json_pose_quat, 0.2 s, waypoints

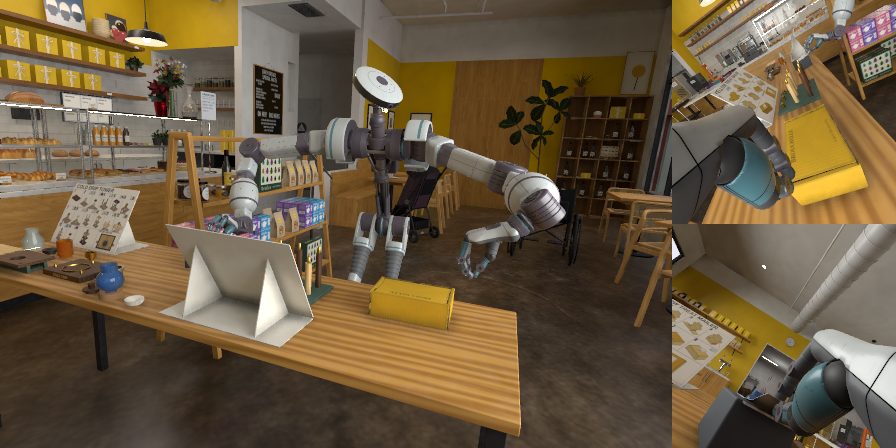R 595 -558 100, 89 2 -46, 46 0 89, 0, tips 22 47 152, 30 63 154, 6 66 154. L 791 493 178, -3 -18 -98, -19 97 -17, 0, tips 21 -50 153, 30 -65 154, 6 -63 154. Base. Camera 1951 505 530, -92 -34 -21, -36 93 4
{"right": {"position": [0.595, -0.558, 0.100], "rotation": [0.363, 0.600, 0.608, 0.372], "gripper": 0.000, "thumb": [0.022, 0.047, 0.152], "index": [0.030, 0.063, 0.154], "middle": [0.006, 0.066, 0.154]}, "left": {"position": [0.791, 0.493, 0.178], "rotation": [0.025, 0.091, -0.992, 0.086], "gripper": 0.000, "thumb": [0.021, -0.050, 0.153], "index": [0.030, -0.065, 0.154], "middle": [0.006, -0.063, 0.154]}, "base": [0.000, 0.000, 0.000]}

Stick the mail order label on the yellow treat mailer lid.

{"right": {"position": [0.589, -0.559, 0.137], "thumb": [0.022, 0.054, 0.151], "index": [0.029, 0.057, 0.153], "middle": [0.006, 0.064, 0.153]}, "left": {"position": [0.791, 0.493, 0.179], "thumb": [0.021, -0.052, 0.152], "index": [0.029, -0.062, 0.153]}}
